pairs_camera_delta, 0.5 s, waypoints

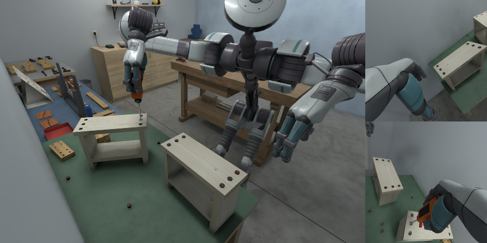R -173 -141 739, -3 85 53, -21 51 -83, 36, tips 10 31 152, 30 84 153, 7 91 154. L 293 58 493, -1 84 54, 81 -31 50, 100, tips 21 3 153, 30 -118 155, 6 -118 154. Base. Camera 646, 0 -85 -53

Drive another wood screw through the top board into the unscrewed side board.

R: position x=-1 y=+9 z=+5 rotation rx=+0.3 ry=+0.5 rz=+0.0 grip=-15 thumb thumb_x=+11 thumb_y=+22 thumb_z=-5 index index_x=+0 index_y=-10 index_z=-2 middle middle_x=+0 middle_y=-10 middle_z=-2 | L: position x=-1 y=+1 z=+0 rotation rx=+0.0 ry=+0.0 rz=-0.1 grip=-1 thumb thumb_x=+0 thumb_y=+0 thumb_z=+0 index index_x=+0 index_y=+0 index_z=+0 middle middle_x=+0 middle_y=+0 middle_z=+0 | base forward=+0 left=+0 turn_left=+0.0
